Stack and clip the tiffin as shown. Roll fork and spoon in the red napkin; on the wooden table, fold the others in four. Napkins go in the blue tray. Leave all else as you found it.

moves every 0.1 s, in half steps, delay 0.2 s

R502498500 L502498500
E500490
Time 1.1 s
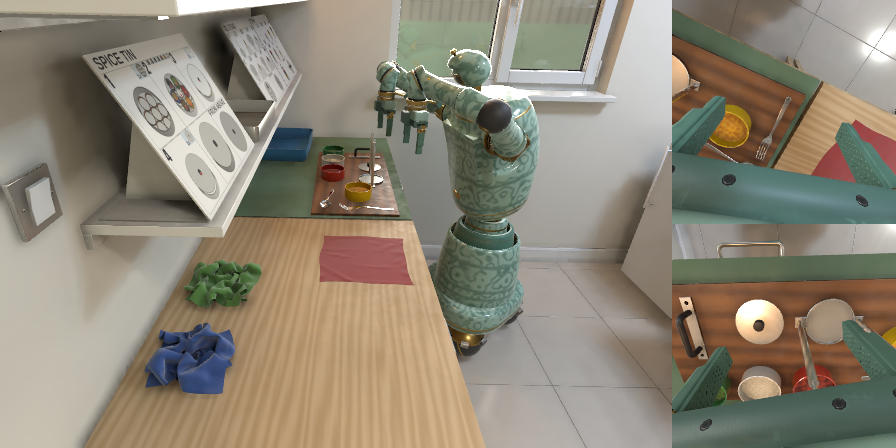C528 R549626681500600500520500402110e559577753 L565616600500600499520499402110e608574544

E498464
E497431
R500500500 L500500500 E495401
E495387
E495393
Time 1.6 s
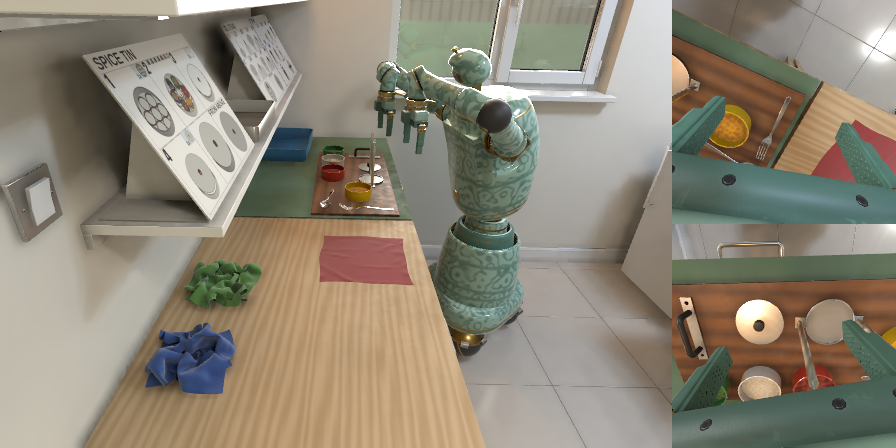C528 R549626681500600500520500402110e559577753 L565616600500600499520499402110e608574544

E497420
hold
hold
hold
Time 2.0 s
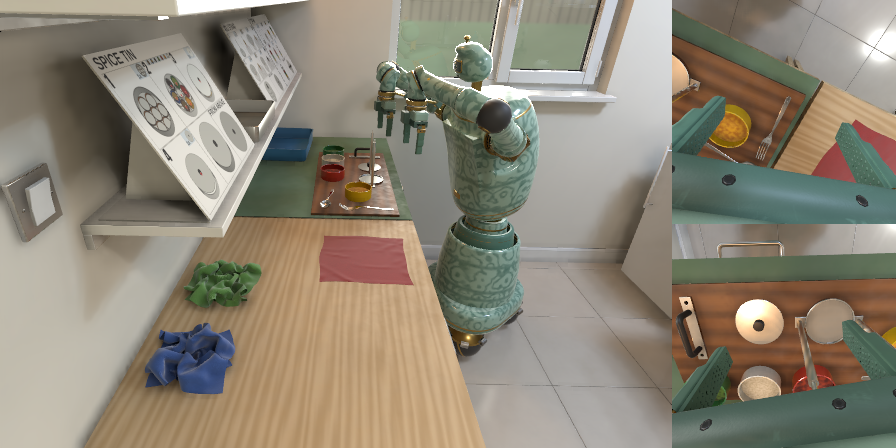C528 R549626681500600500520500402110e559577753 L565616600500600499520499402110e608574544

hold
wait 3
E506503
E527515
E559534
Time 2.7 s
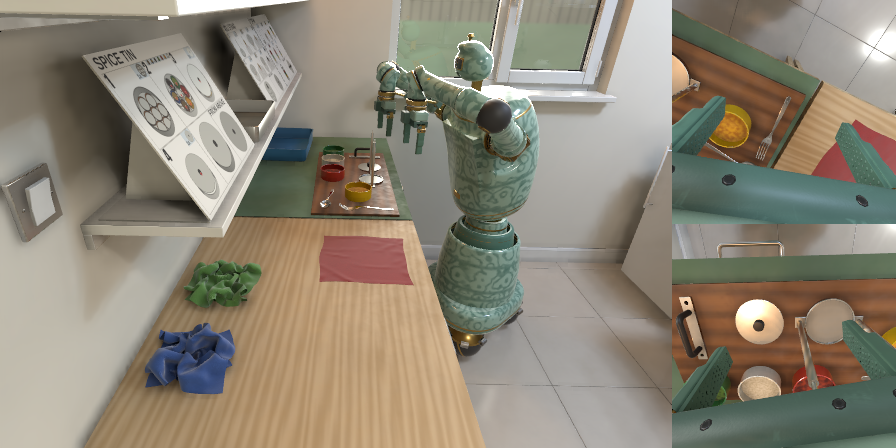C528 R549626681500600500520500402110e559577753 L565616600500600499520499402110e608574545

E594554
E621570
E636579
E635579
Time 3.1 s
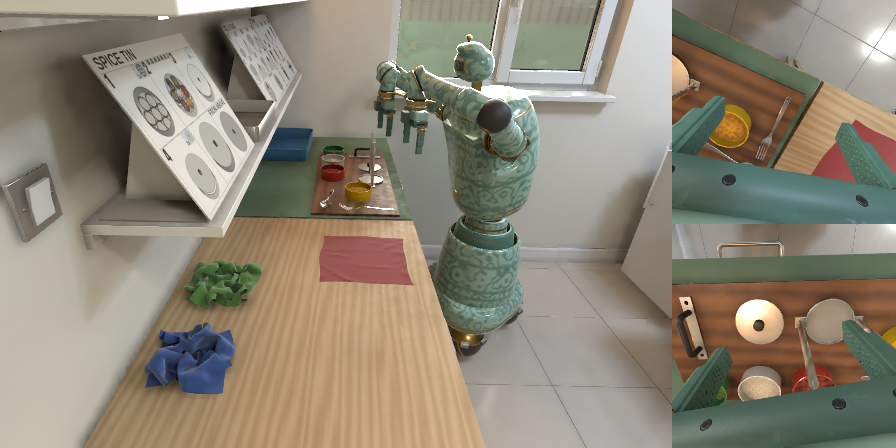C528 R549626681500600500520500402110e559577753 L565616600500600499520499402110e608574545

E620570
E591553
E555531
hold
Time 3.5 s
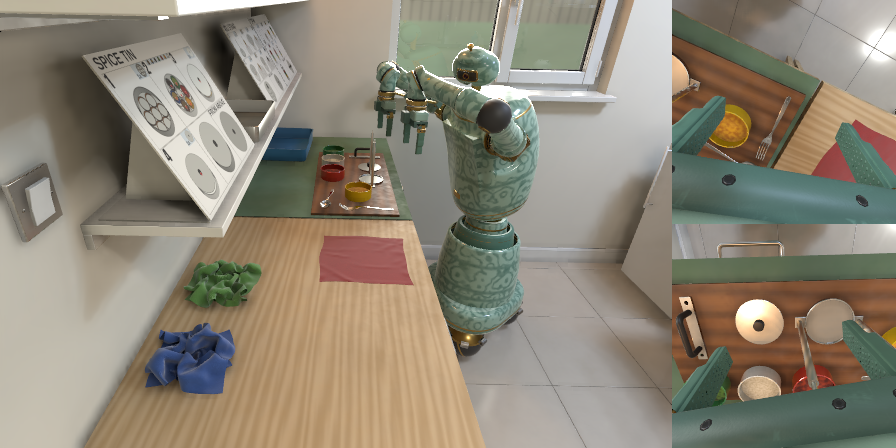C528 R549626681500600500520500402110e559577753 L565616600500600499520499402110e608574545

hold
hold
hold
hold
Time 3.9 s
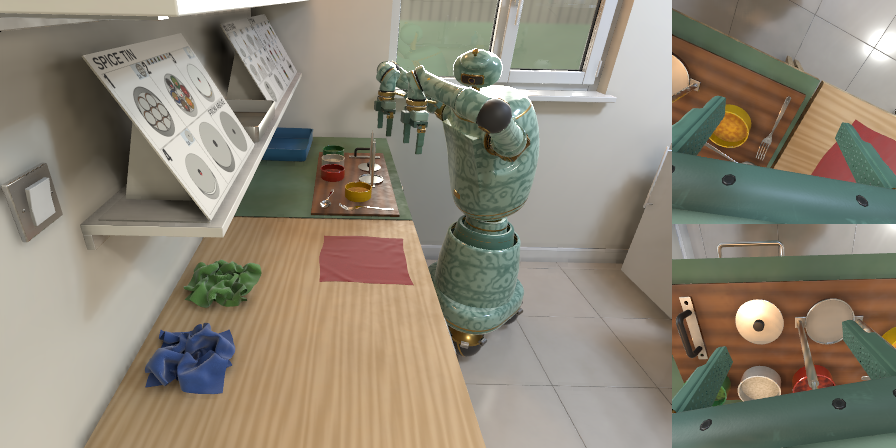C528 R549626681500600500520500402110e559577753 L565616600500600499520499402110e608574545

hold
E497500
E481501
E453501
E419502
E388502
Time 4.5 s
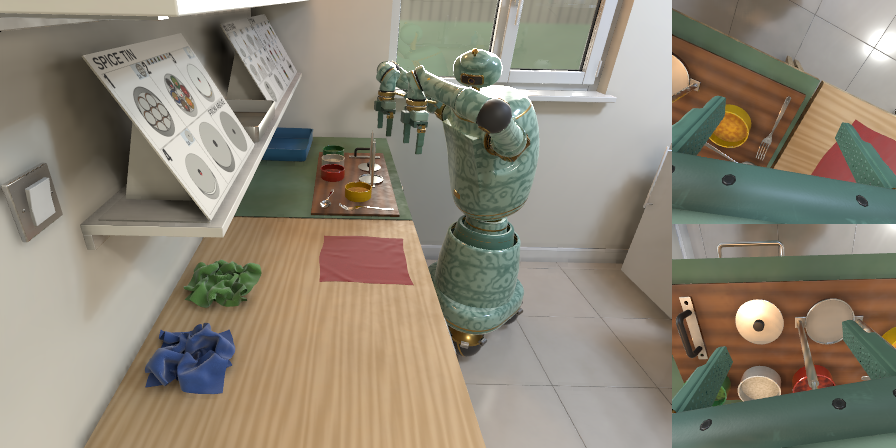C528 R549626681500600500520500402110e559577753 L565616600500600499520499402110e608574545

E365503
E356503
E362502
E380502
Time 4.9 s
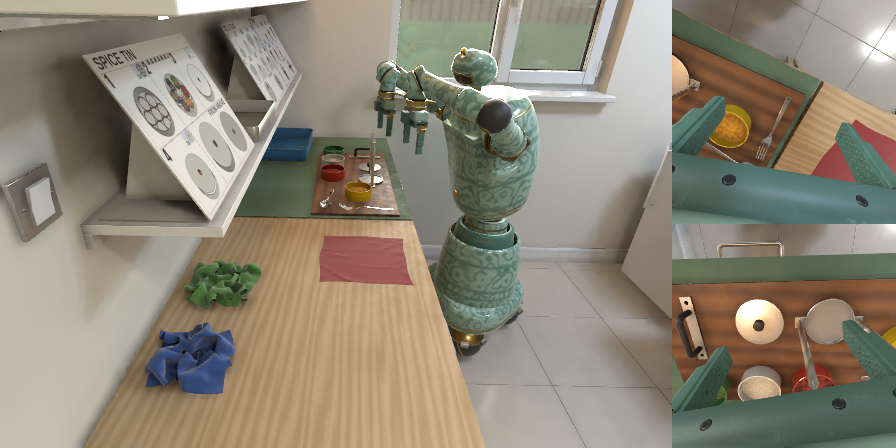C528 R549626681500600500520500402110e559577753 L565616600500600499520499402110e608574544

E411501
E447501
hold
hold
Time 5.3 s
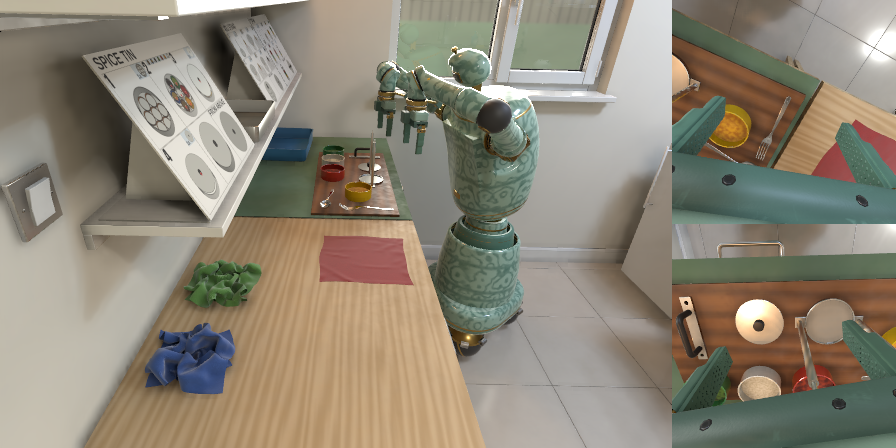C528 R549626681500600500520500402110e559577753 L565616600500600499520499402110e608574545

hold
hold
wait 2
R500498504500504500497
R498496506500508500490
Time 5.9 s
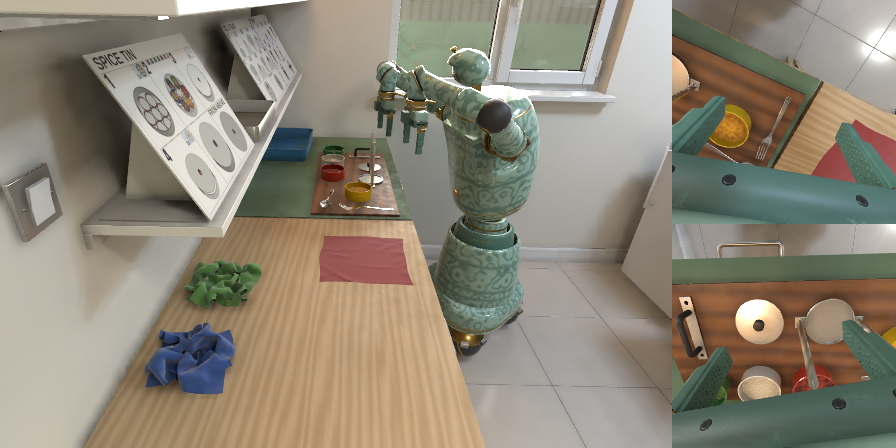C528 R549626681500600500519500402110e559577753 L565616600500600499520499402110e608574545

R496492510500516500500
R492490516500522500489
R490488520500528500500
R488488524500534500490
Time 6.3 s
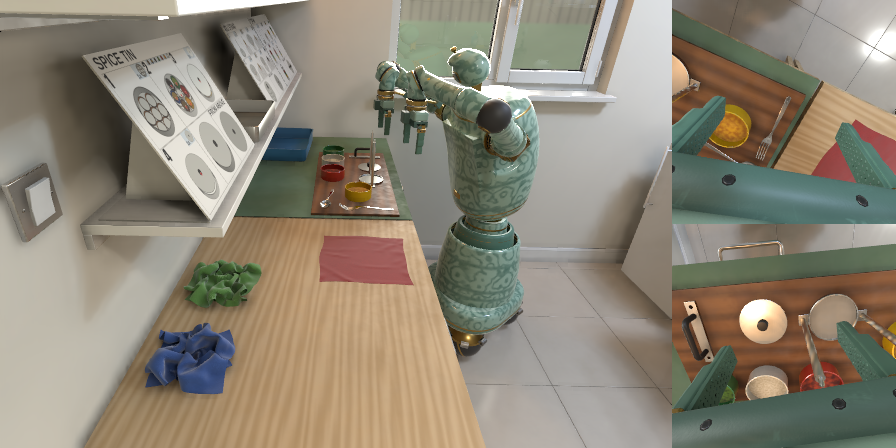C528 R548625683501600500509500400089e560577754 L565616600500600499520499402110e608574544

R486486524500534502500
R486486524500534502489
R488486522500534500500
R488488522500534500492
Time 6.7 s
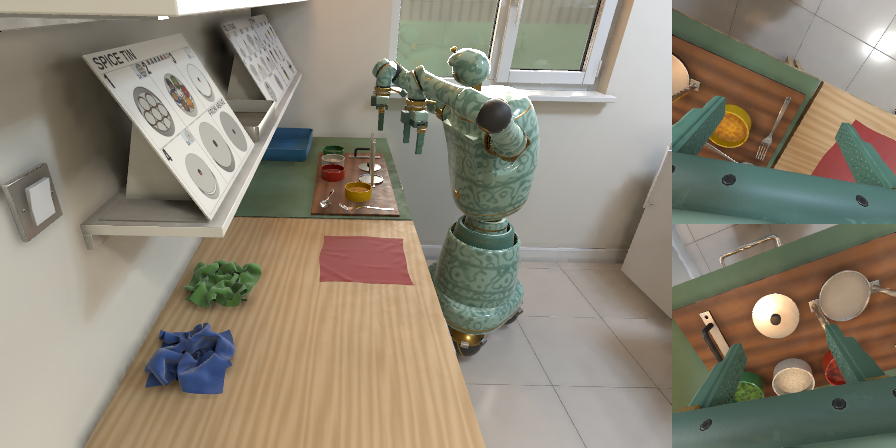C528 R545623689500600500484500401068e562577758 L565616600500600499520499402110e608574544

R484490522500534500500
R480496520500534500494
R474502518500534500500
R470508516500534500495
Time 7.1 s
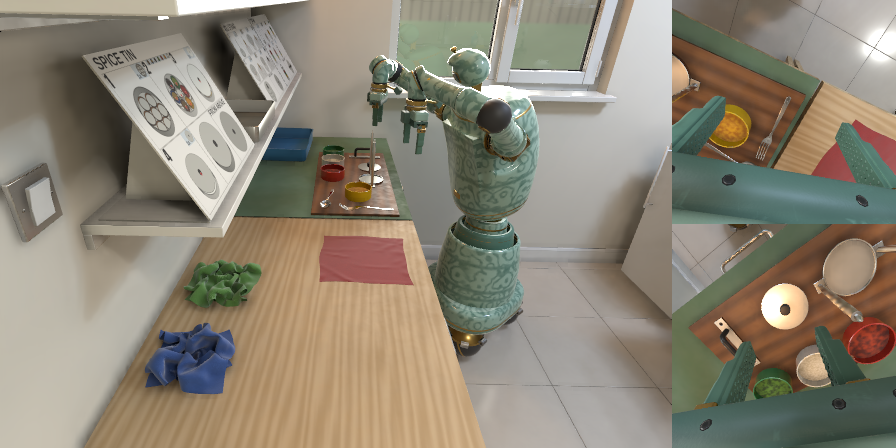C528 R541621693500600500460500408054e564577761 L565616600500600499520499402110e608574544

R468510514500534500500
R466512512500534500495
R464514512500534502500
R462514512500534502496
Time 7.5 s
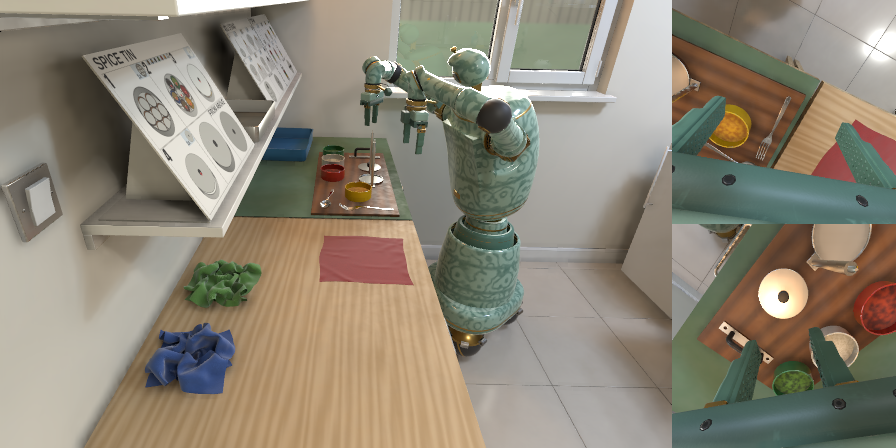C528 R533623696501600500436500423044e563579761 L565616600500600499520499402110e608574544

R464514512500534500500
R464514510500534500495
R464514510500534500500
R464516512500534502496
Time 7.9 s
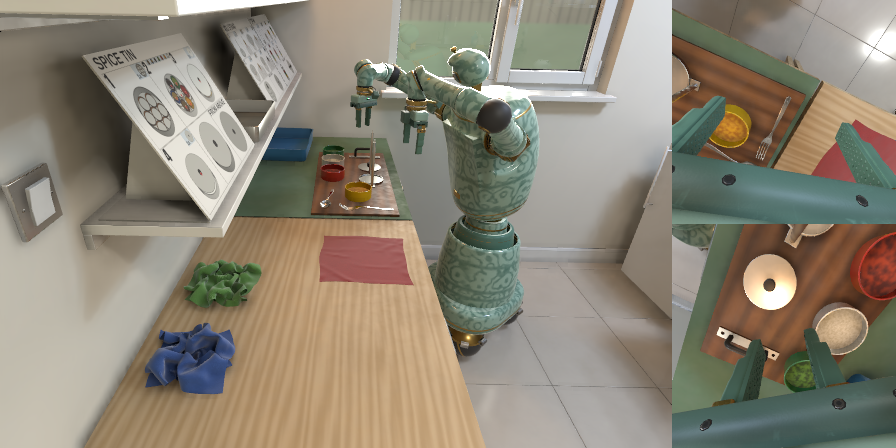C528 R525627699501600500418500442035e562582761 L565616600500600499520499402110e608574544

R462520512500534502500
R460530510500534500497
R460542504500534500500
R458552502500532502500
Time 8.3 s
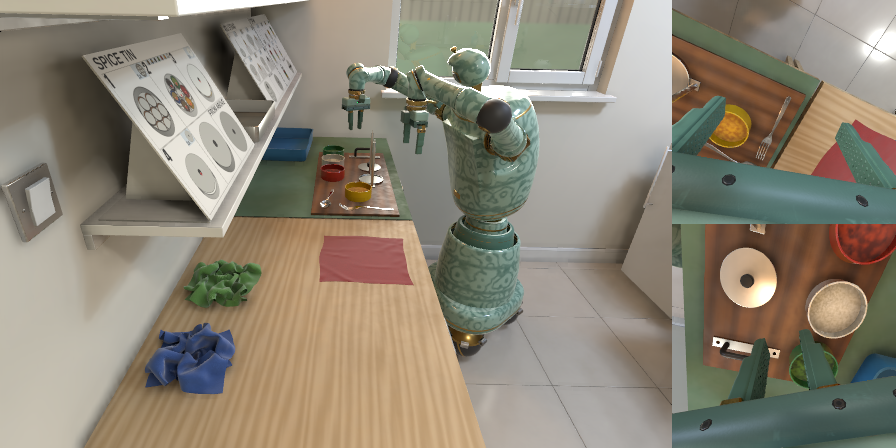C528 R517632701501600500407501464028e560585759 L565616600500600499520499402110e608574545

R462554500500528502500
R468552498500524500500
R476540498500518500500
R484526500500512502497
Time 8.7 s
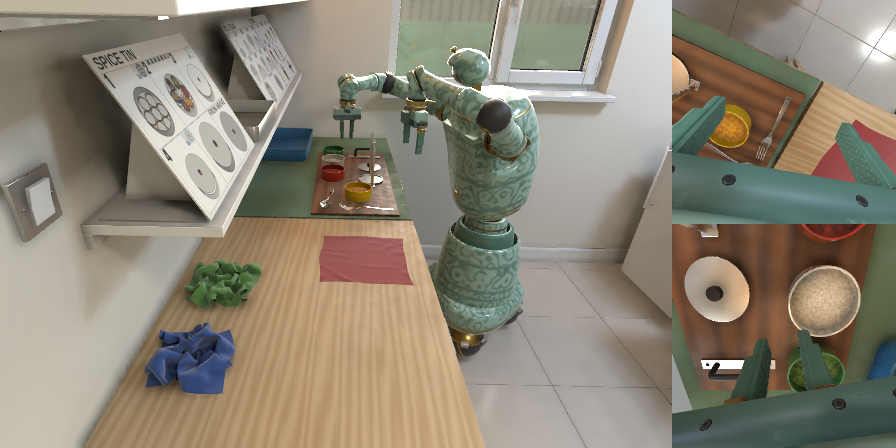C528 R509644701501600500401501484028e556591756 L565616600500600499520499402110e608574545

R494510500500506502497
hold
hold
hold
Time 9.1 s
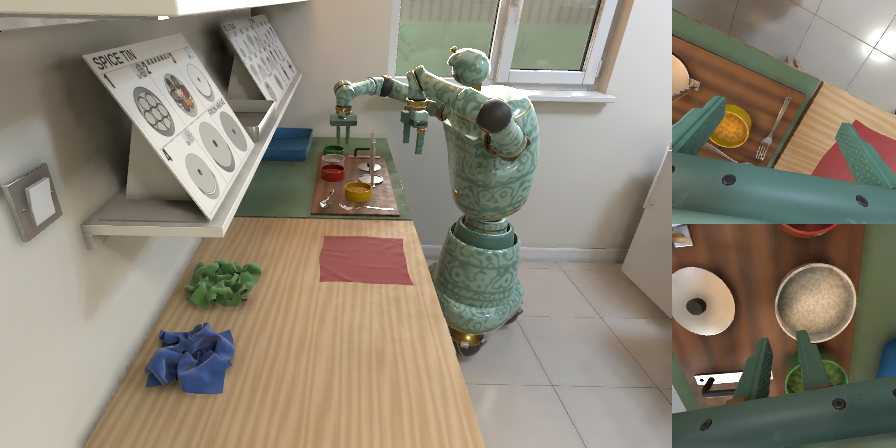C528 R508646701500600500401500488025e555593756 L565616600500600499520499402110e608574545

hold
hold
hold
R502496500
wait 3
R502506500
R504514498
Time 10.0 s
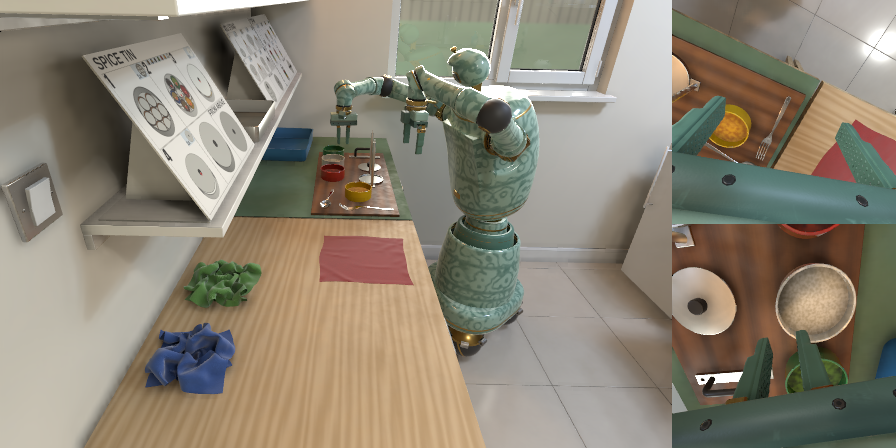C528 R508646701500600500401500487025e555593756 L565616600500600499520499402110e608574545

R506524496
R506534494500500500497
R506540496
R506544496
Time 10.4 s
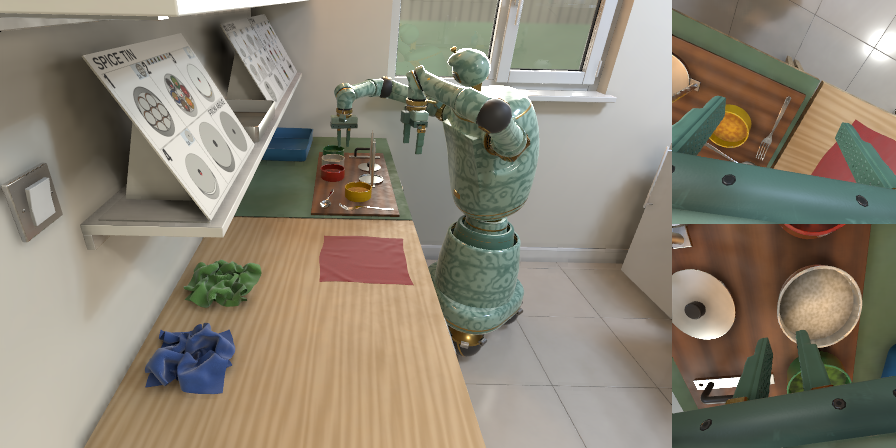C528 R509652700501600500401501487022e554595756 L565616600500600499520499402110e608574545

R506542496
R504536498
R502530500
R500524500
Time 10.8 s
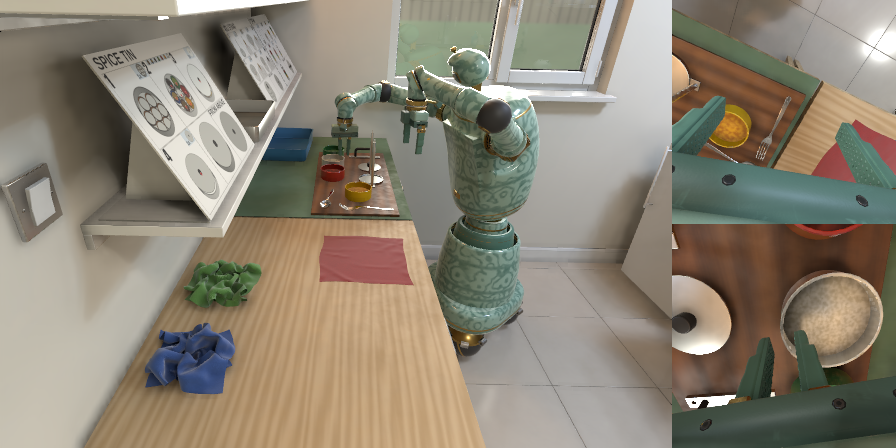C528 R510661699500600500401500487022e554600756 L565616600500600499520499402110e608574545

R502516500
R502510500
hold
hold
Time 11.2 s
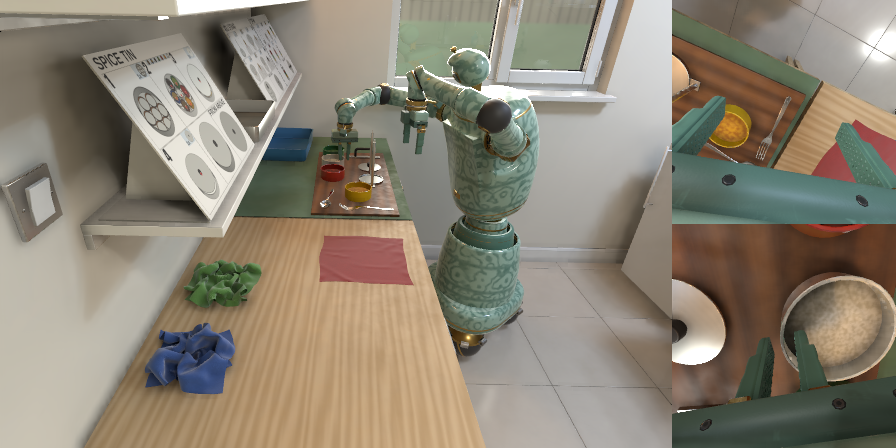C528 R510664699500600500401500487022e553602756 L565616600500600499520499402110e608574545

hold
R500498500500500502478
hold
hold
hold
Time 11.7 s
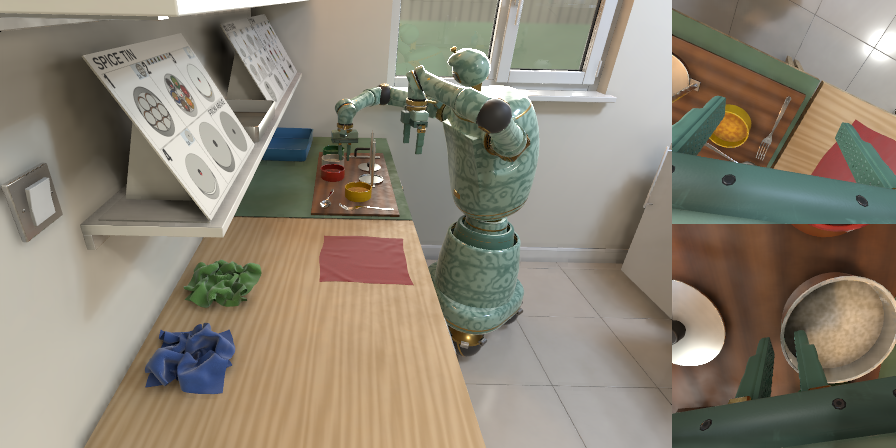C528 R510664699500600500401500487003e553602756 L565616600500600499520499402110e608574544

hold
hold
R502492500
R502484500
R502472500
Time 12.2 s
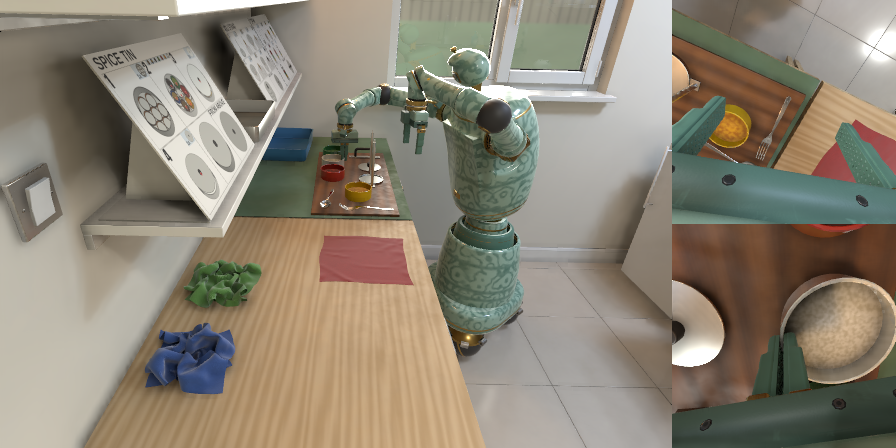C528 R510664699500600500401500487002e553602756 L565616600500600499520499402110e608574545

R502462500
R502450500
R502446500
R500448500
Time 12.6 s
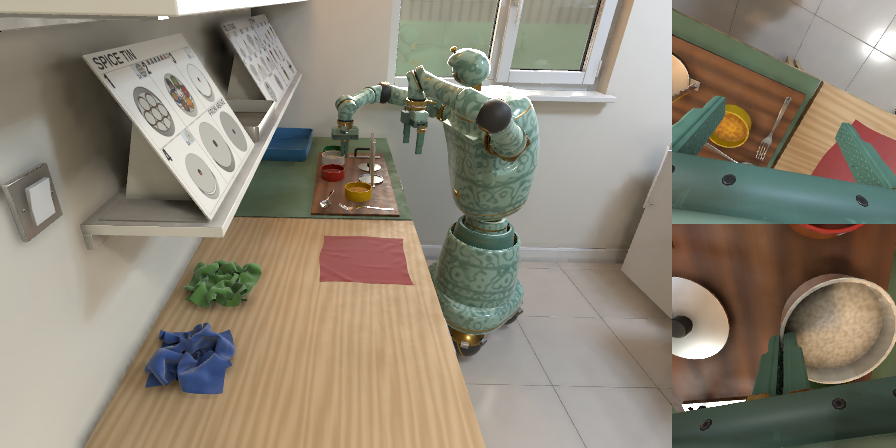C528 R510657699500600500401500487002e554598756 L565616600500600499520499402110e608574545

R500456500
R502468500
R502478500
R502488500
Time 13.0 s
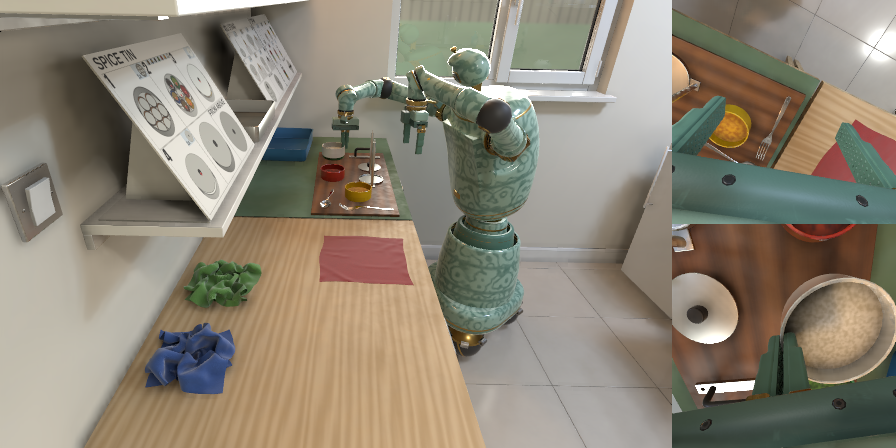C528 R509648699500600500401500488002e555594756 L565616600500600499520499402110e608574545

hold
hold
R502490498
R504480494
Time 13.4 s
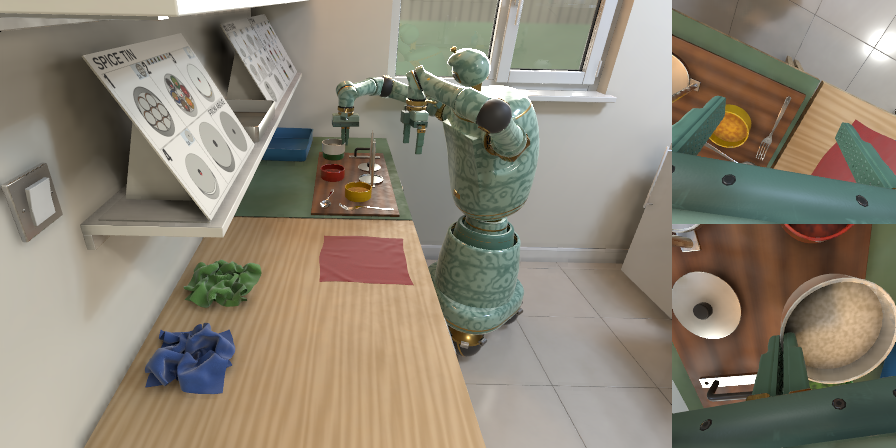C528 R510647699500600500401500487002e555593756 L565616600500600499520499402110e608574545

R506464490
R508452486
R510440482
R512434480
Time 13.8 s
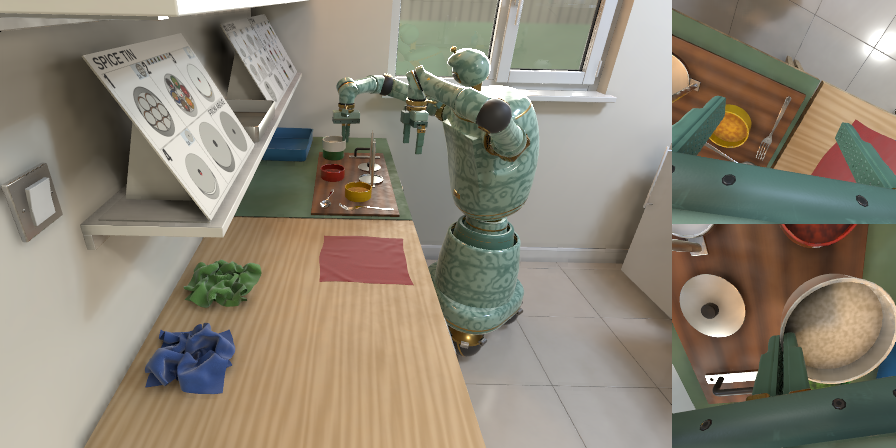C528 R510640697500600500401500487002e555590754 L565616600500600499520499402110e608574545

R514432476
R514434474
R518442466
R522452458
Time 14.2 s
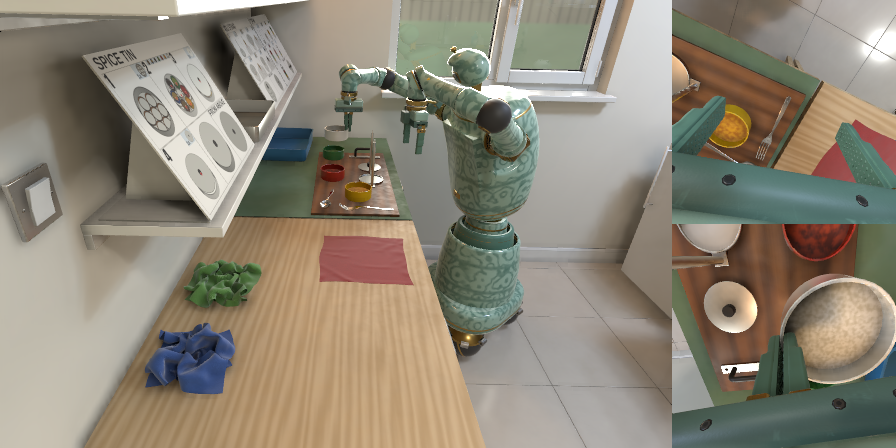C528 R513627692500600500401500488002e556582750 L565616600500600499520499402110e608574545

R525462450
R529468444
R531470440
R531472440
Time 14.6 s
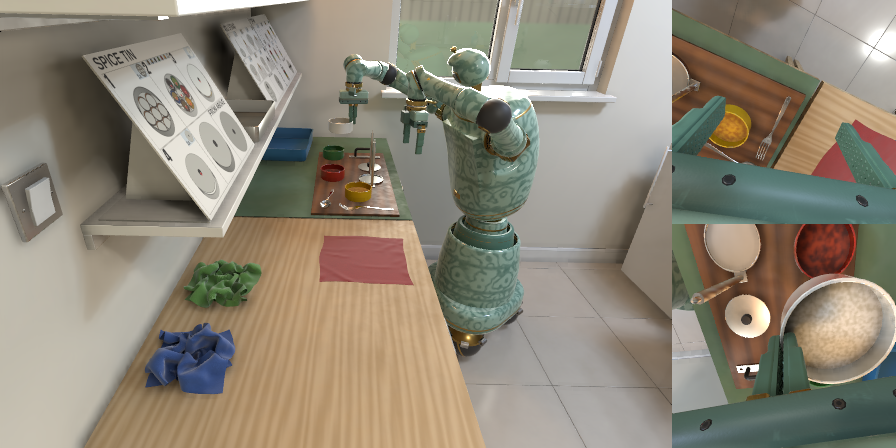C528 R518618682500600501401500488002e555577742 L565616600500600499520499402110e608574545

R531472440498498500500
R531474442
R527476446
R523480456
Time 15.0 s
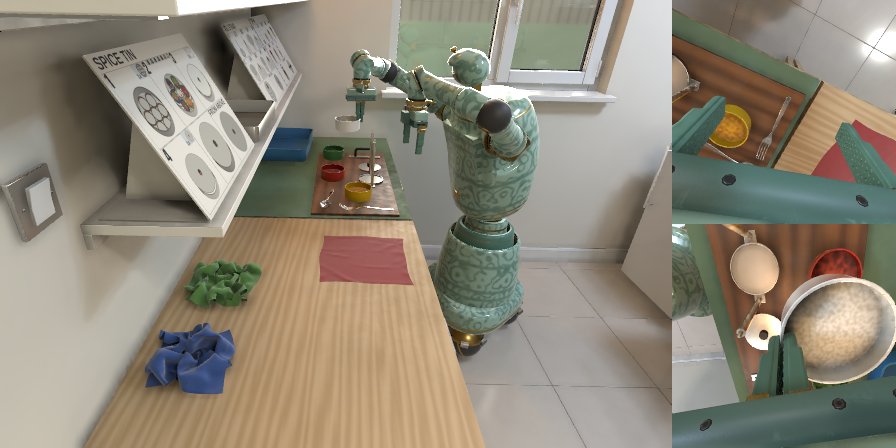C528 R524613669500600500401500487002e555573733 L565616600500600499520499402110e608574545

R518484468
R512488480
R506492490
hold
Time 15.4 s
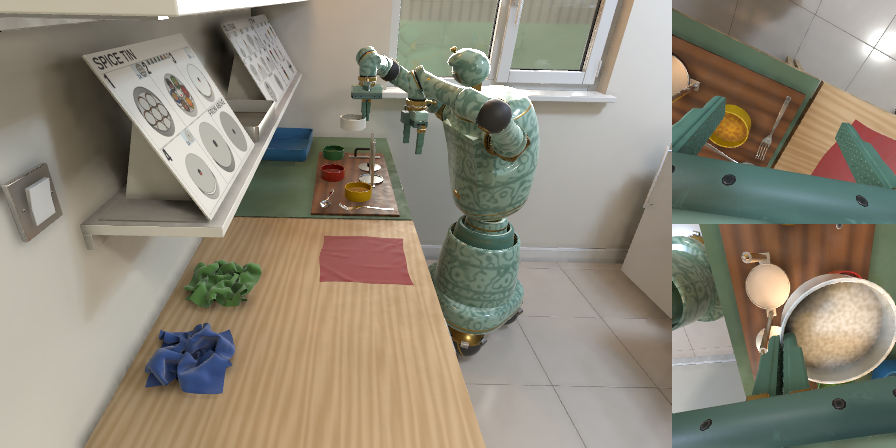C528 R528610662500600500401500487002e555571727 L565616600500600499520499402110e608574545

R502498500
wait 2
R508498500
R518498500
R532496500
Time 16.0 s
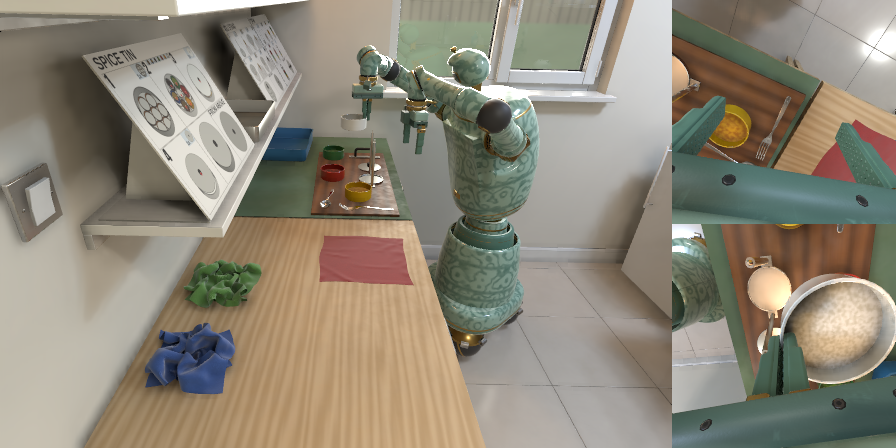C528 R529610661500600500401500487002e555571727 L565616600500600499520499402110e608574545

R546496499
R556496497
R562498497
R556504497
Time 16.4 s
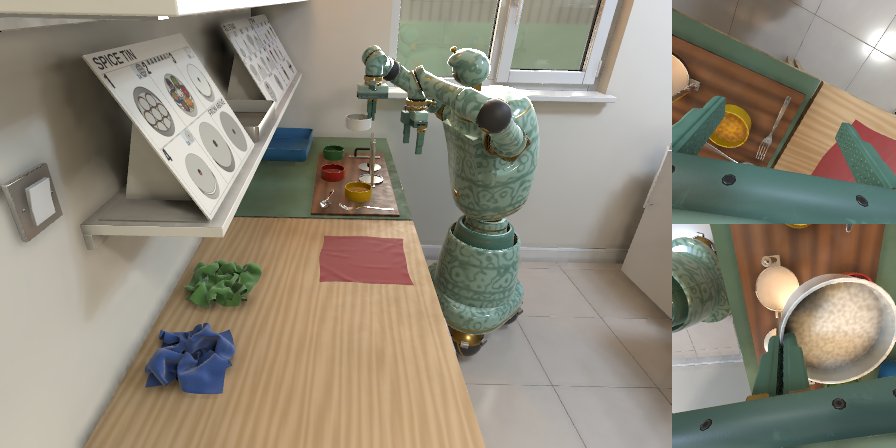C528 R537609661500600499401499487002e556571729 L565616600500600499520499402110e608574544

R548512497
R534520498
R520528498502500500500
R508538500
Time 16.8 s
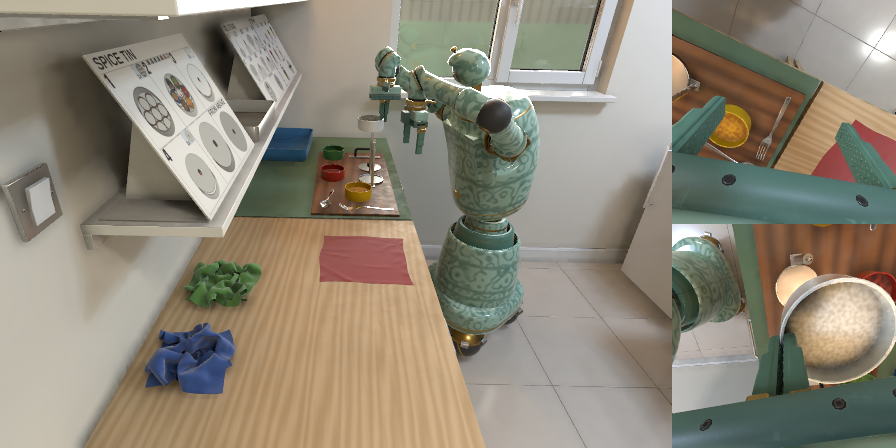C528 R547611660500600499401500487002e555572731 L565616600500600499520499402110e608574544

R504544500
R502548500
R500548500
R500550500
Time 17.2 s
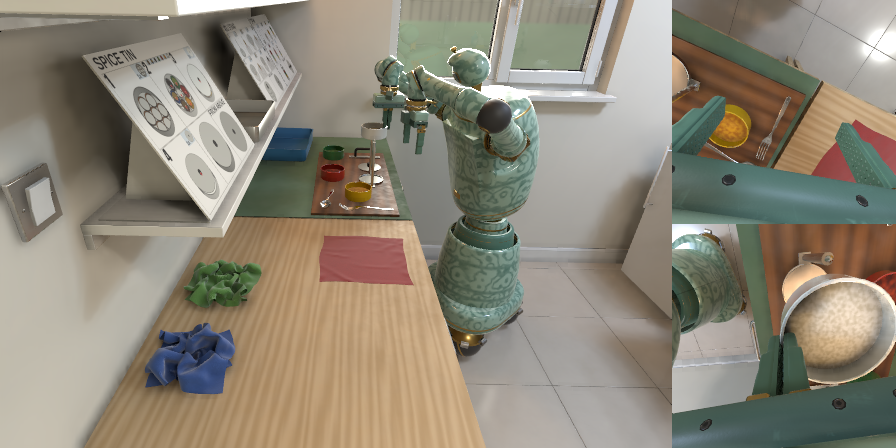C528 R548621660500600500401500487002e552577731 L565616600500600499520499402110e608574544

R500550502
R500550502
R500548500
R500544500
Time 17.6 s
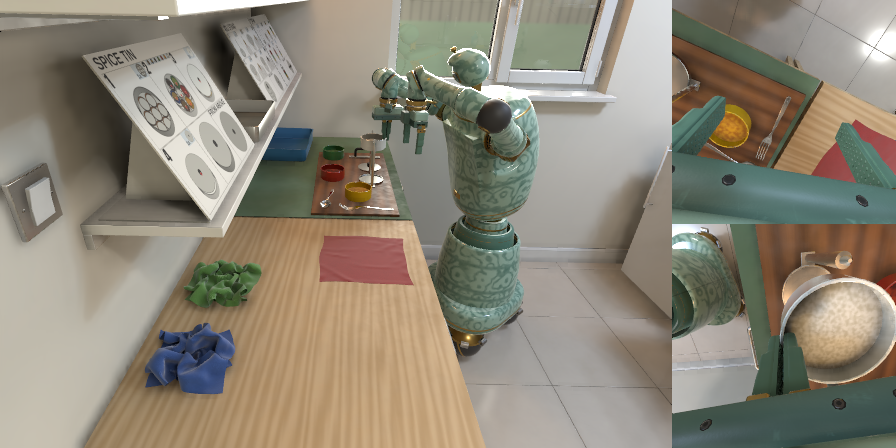C528 R548633660500600500401500487002e550584732 L565616600500600499520499402110e608574544

R500538500
R502526500e492528502
R502516500e494522502
Re498508502
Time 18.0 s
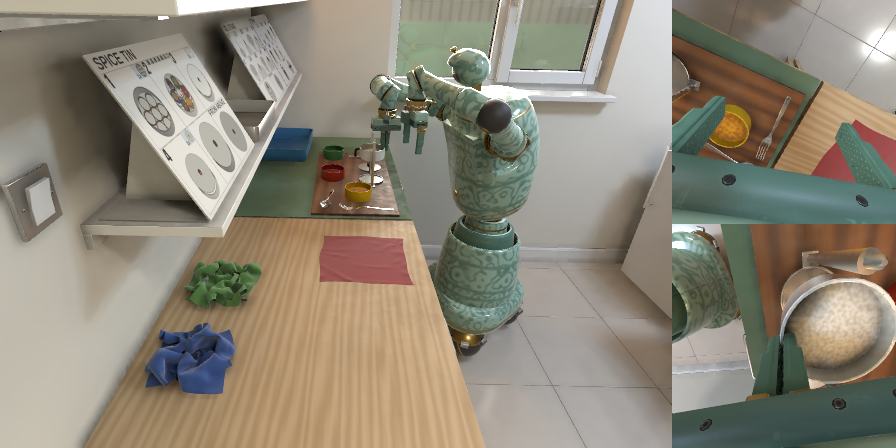C528 R548641660500600500401500487002e548590732 L565616600500600499520499402110e608574544

hold
R502498500
hold
hold
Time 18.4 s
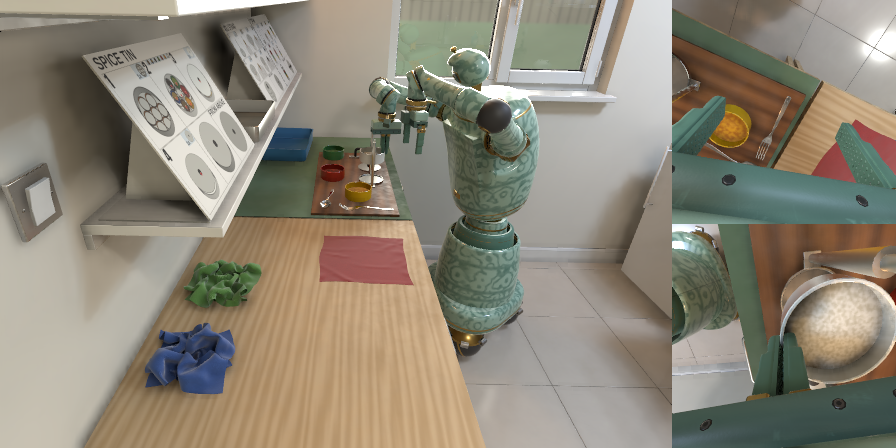C528 R548642660500600500401500487002e548591732 L565616600500600499520499402110e608574545

hold
R502502502
R500508502
R500516500
R502522500
R502530500
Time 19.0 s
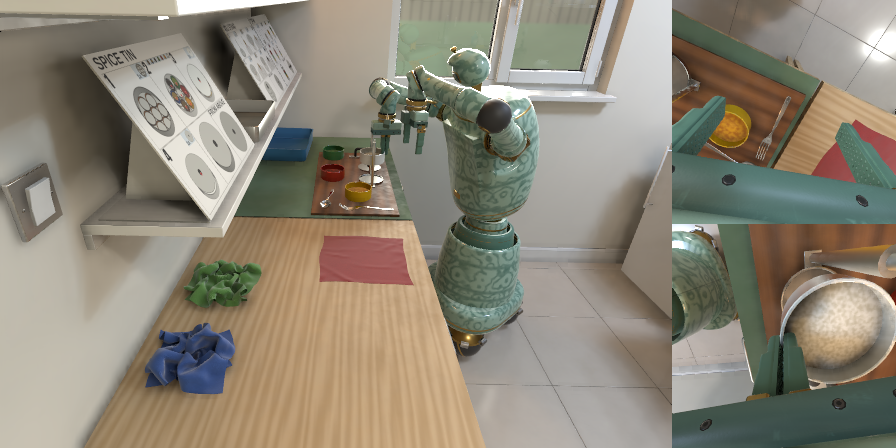C528 R548644660500600500401500487002e547592732 L565616600500600499520499402110e608574545

R500534500
R500536500
R500536500
R502532500
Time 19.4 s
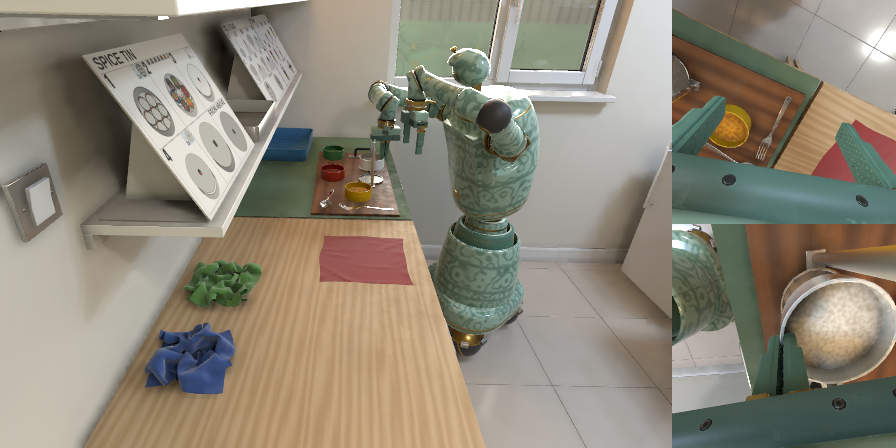C528 R548651660500600500401500487002e546597732 L565616600500600499520499402110e608574545

R500526500
R500518502
R502510502
R502504500
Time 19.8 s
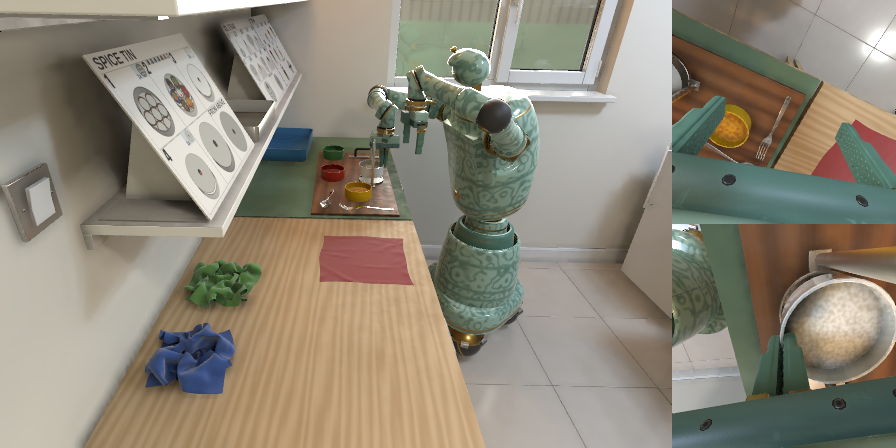C528 R548658660500600500401500487002e546600733 L565616600500600499520499402110e608574545

hold
hold
hold
hold
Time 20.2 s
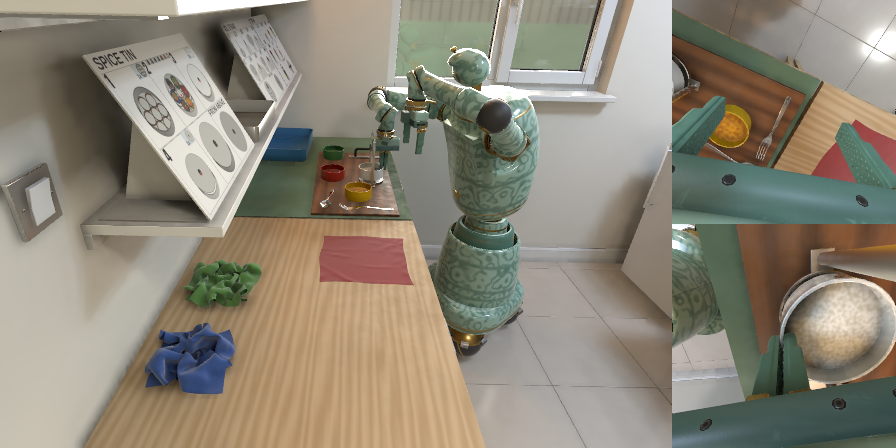C528 R548659660500600500401500487002e546601733 L565616600500600499520499402110e608574545

R500498500
R500502500
R502504500
R502504500
R502504500
R500504500
R500504502
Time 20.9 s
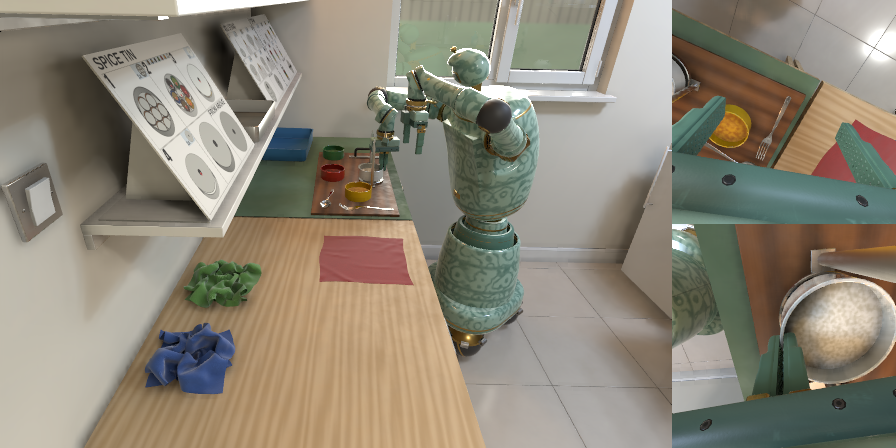C528 R548660660500600500401500487002e546602732 L565616600500600499520499402110e608574545

R500504502
R502504500
R502506500500502500500
R500506502
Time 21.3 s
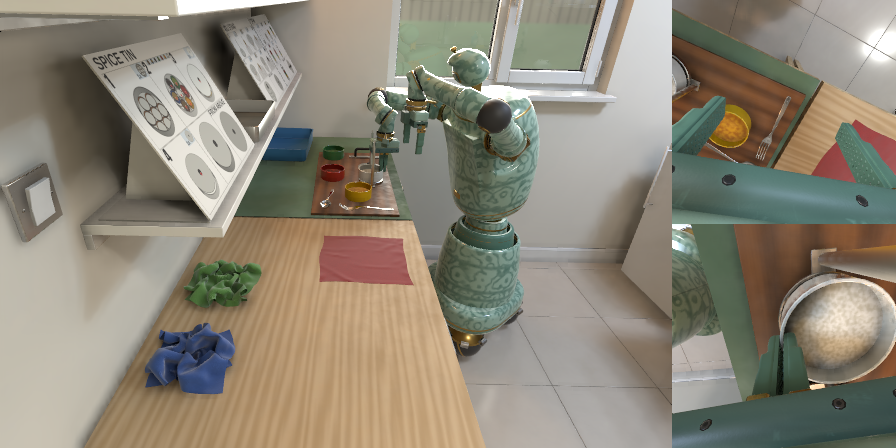C528 R548661660500600500401500486002e546602732 L565616600500600499520499402110e608574544

R500498502500500500500
hold
hold
hold
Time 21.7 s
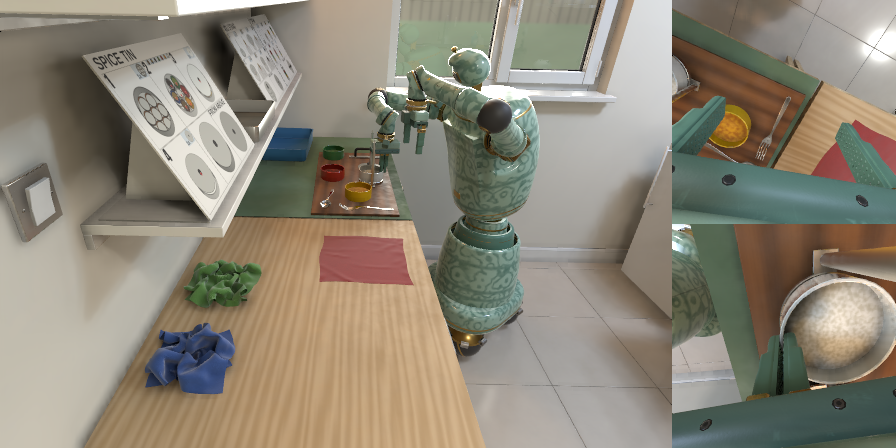C528 R549661660500600500401500486002e546602733 L565616600500600499520499402110e608574544

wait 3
R500498502500502500500
hold
R500500500
R500502500
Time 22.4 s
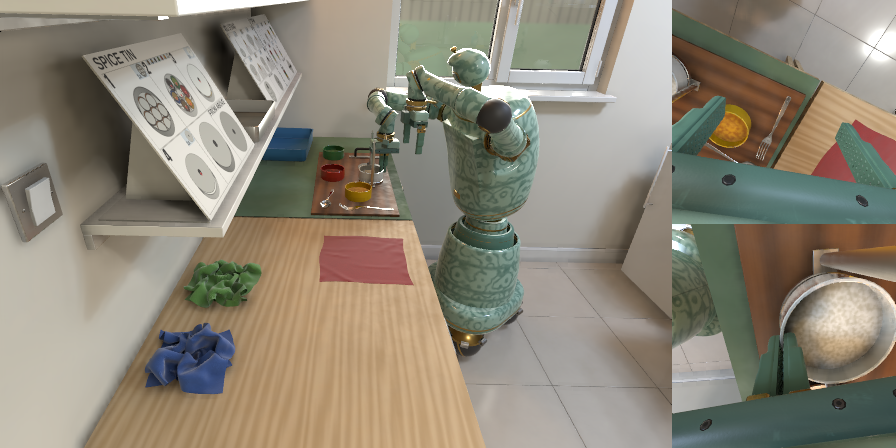C528 R549661660500600499401500487002e546603733 L565616600500600499520499402110e608574544

hold
R500502502
R500502502
R500502500
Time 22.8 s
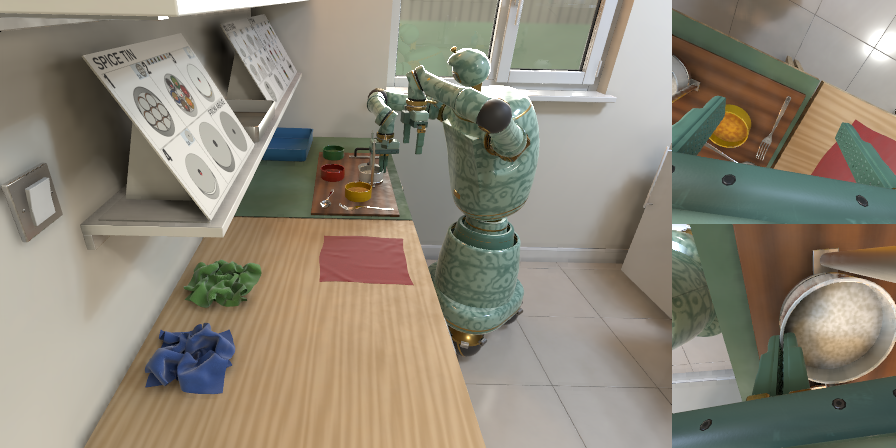C528 R548662660500600500401500487002e546603733 L565616600500600499520499402110e608574545

R500502500
R500504500
R500506502502502500500
R500498500500500500500
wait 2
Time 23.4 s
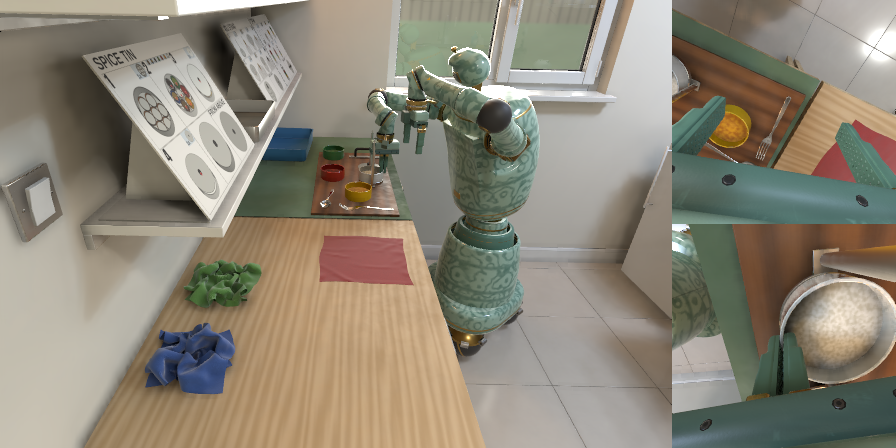C528 R549662660500600500401500487002e546603733 L565616600500600499520499402110e608574545

hold
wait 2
R500500502502502502520
hold
hold
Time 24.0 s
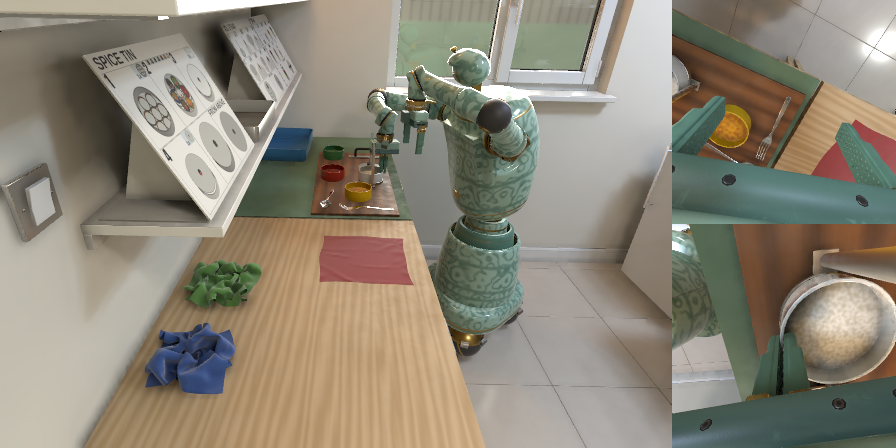C528 R548662660500600500401500488022e545603732 L565616600500600499520499402110e608574544

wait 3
R502494500
R502490500 L502498500500500500495
R500482500
R500476502 L502500500500500500495
